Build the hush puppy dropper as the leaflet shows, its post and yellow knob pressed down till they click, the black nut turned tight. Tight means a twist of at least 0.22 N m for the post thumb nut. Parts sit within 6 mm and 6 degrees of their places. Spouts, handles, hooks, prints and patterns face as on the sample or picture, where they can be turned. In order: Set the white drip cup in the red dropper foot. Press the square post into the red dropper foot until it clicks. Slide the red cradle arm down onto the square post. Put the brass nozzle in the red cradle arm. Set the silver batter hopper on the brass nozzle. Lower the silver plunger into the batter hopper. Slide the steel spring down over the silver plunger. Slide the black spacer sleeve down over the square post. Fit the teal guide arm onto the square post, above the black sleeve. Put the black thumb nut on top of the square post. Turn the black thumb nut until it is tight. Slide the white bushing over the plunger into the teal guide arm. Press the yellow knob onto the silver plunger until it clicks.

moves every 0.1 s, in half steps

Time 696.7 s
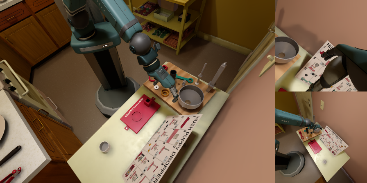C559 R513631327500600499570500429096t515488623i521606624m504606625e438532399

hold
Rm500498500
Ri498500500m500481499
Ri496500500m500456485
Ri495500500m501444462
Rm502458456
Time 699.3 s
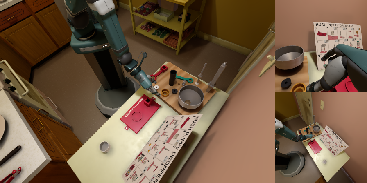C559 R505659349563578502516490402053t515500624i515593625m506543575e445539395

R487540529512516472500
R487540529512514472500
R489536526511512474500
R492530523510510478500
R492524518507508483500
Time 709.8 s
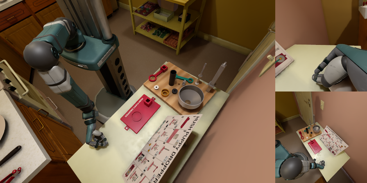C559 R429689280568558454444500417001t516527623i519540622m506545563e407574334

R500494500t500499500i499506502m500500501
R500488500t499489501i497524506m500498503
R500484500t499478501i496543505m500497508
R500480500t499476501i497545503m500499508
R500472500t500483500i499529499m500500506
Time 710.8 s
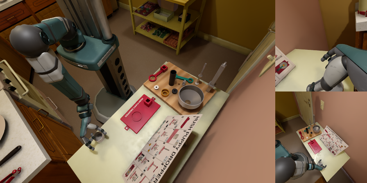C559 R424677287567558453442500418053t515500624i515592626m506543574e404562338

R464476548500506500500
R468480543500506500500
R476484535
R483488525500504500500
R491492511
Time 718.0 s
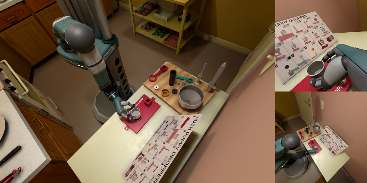C559 R472681323587547483481500402031t515515624i515577626m506544563e438572350

R501512498501500498500
R501522498
R501522498501500498500
R500516500
R498514499501500498500
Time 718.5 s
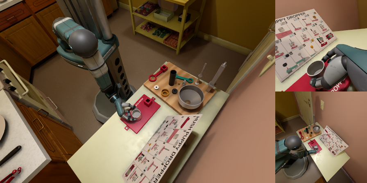C559 R472685323587546483481501402031t515515624i515577626m506544563e439576349

R498512499
R498508499
R499502502500500500500
hold
R500500500
Rt501508499i500493499
Rt500503500i500498500
Rt500499500i500501500
Rt500497500i500503500
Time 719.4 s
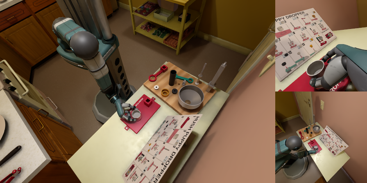C559 R472687323587546483480501402032t515514624i515578626m506544563e439578349

Rt500495500i500505500
Rt500486500i500514500m500499505
Rt500489500i500512500m500499507
Rt500493500i500507500m500499507
Rt500499500m500500506
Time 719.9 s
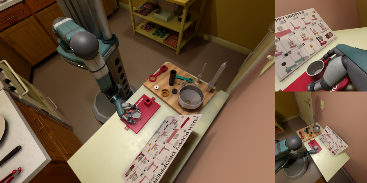C559 R472687323587546483480501402051t515502624i515591626m506543570e440578349

hold
Rm500501503
hold
Rm500500501
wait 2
R496480500
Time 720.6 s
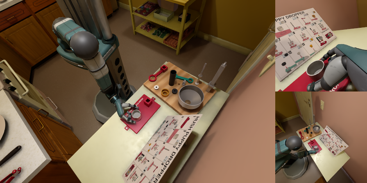C559 R472687323587546483480501402050t515502624i515591626m506543574e440578349

R492456503
R503434508498496506500
R523422512497490512500
R549426517497482518500
R570434519494476524500
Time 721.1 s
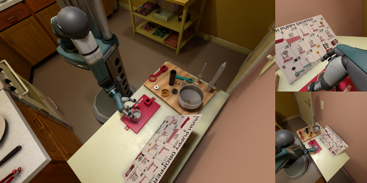C559 R477670325584552488488498401050t515502624i515591626m506543574e437558357

R580442522491472525500
R582446522491472525500
R584448523491472525500
R584448523491472525500
R586448524491472525500
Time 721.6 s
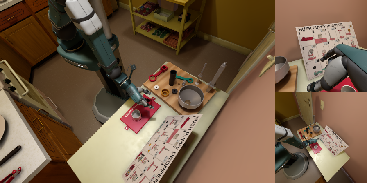C559 R498656331571571504515490402050t515502624i515591626m506543574e434540373

R586450524490472522500
R586450524490472522500
R585448526490472522500
R585448526490470522500
R585448526489470521500
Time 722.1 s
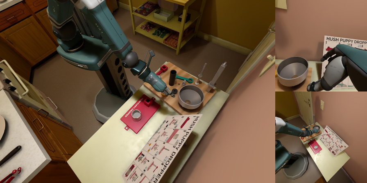C559 R518644337553584513540488409050t515502624i515591626m506543574e434534384

R587448525489470521500
R587448527489470521500
R587450527489470519500
R587448527489472519500
R588448527488470519500
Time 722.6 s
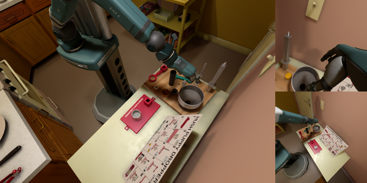C559 R544629344529595515568491428050t515502624i515591626m506543574e439536388

R586448528488470519500
R587448527488470519500
R585448526488472517500
R577454525490476513500
R563462521491480511500
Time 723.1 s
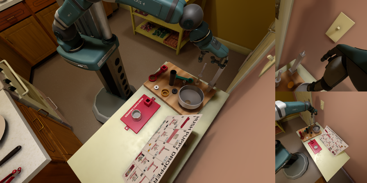C559 R566616350508599509586497450050t515502624i515591626m506543574e453550388

R547470516494484508500
R533478510496490505500
R517488505497494501500
R505494504
hold
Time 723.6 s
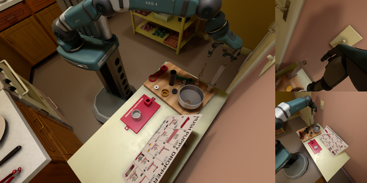C559 R573611352503600506591500458050t515502624i515591626m506543574e460562388

hold
hold
B494500496
B483500489
R501500503 B470501481
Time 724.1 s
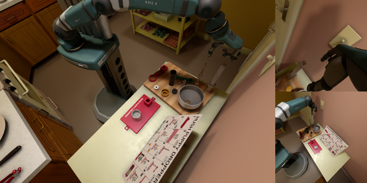C559 R573611352503600507590500457050t515502624i515591626m506543574e461561389

B459501474
R500500500 B450501469
B443502464
B439502460
R500500500 B437502460
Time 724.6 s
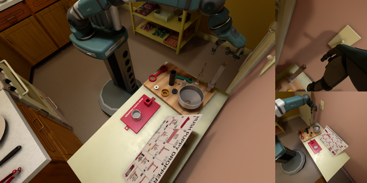C559 R577611354504600506584500446050t515502624i515591626m506543574e470561405

B436502460
B439502460
B444502463
B452502469
B461501475
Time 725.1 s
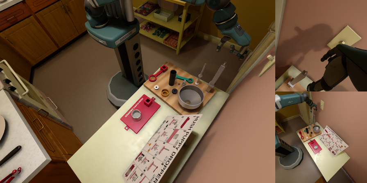C559 R582611356505600505575500434050t515502624i515591626m506543574e483561421

B472501483
R500500500 B484501490
hold
hold
hold
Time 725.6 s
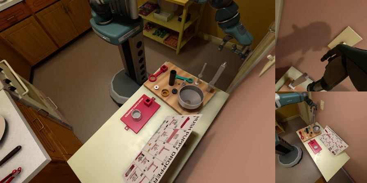C559 R584611357505600505573500432050t515502624i515591626m506543574e488562425

R499498502
hold
hold
hold
hold
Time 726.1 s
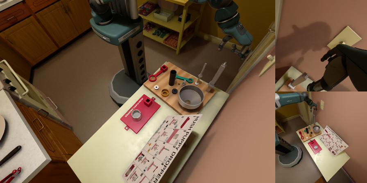C559 R584611356505600505573500432050t515502624i515591626m506543574e487561425

R501520503t500503500i500498500 B500500500
R501544503t500512500i500490500
R504562502
R504568502t500511500i500490500
R501562503t500499500i500498500
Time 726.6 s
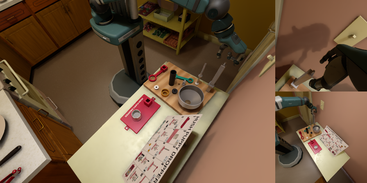C559 R584623357505600505573500432034t515513624i515581626m506543574e488563425

R501548503t500503500i500496500m500500499
R501536503500498500500i500495500m499500500
R499526502
R499514502500500500500t500504500i500496500
Rt500501500i500497499
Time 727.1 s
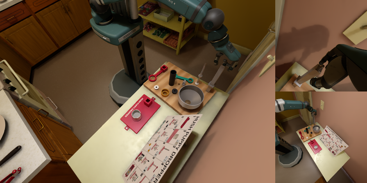C559 R584632357504600505574500432029t515516624i515576626m506543574e489565425

Rt500506499i500493498m501500499
Rt500501500i500497500m501500500
Rt500504500i500497500
Rt500504501i500498501
Rt500504500i500496500
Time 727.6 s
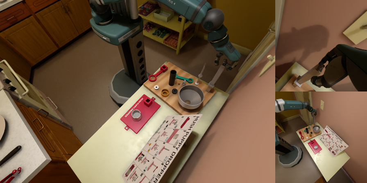C559 R585633357505600505573500432021t515521624i516570625m507543574e489565425

Rt500505500i500496500
Rt500506500i500495500
Rt500505500i500495500
Rt500505500i500495500
Rt500505500i500495500
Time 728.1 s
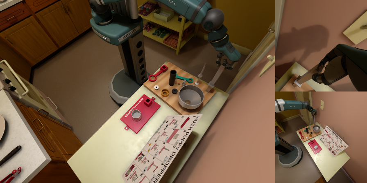C559 R585633357505600505573500432010t515528625i516564625m507543574e489565425

Rt500505500i500495500
Rt500502499i500498499
Rt501516495i502484494m500500499
Rt503531487i505470486m500500497
Rt505539480i508463479
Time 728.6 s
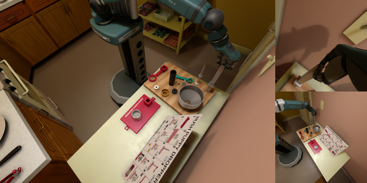C559 R585633357505600505573500432006t515532624i516560625m507543573e489565425

Rt505538481m500500497
Rm500500497
Rt505538481m500500497
Rm500500497
hold
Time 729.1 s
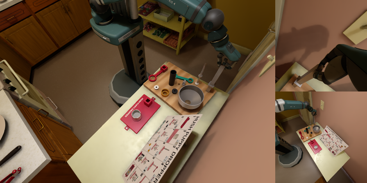C559 R585633357505600505573500432005t515532624i516560625m507544568e489565425

Rm500500497
hold
hold
Rm500501497
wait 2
R500482500
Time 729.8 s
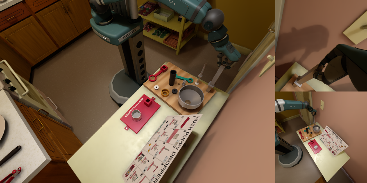C559 R585633357505600505573500432005t515532624i516560625m507545563e489565425

R500468500
R497460501
R495458502
R488454502
R475452502
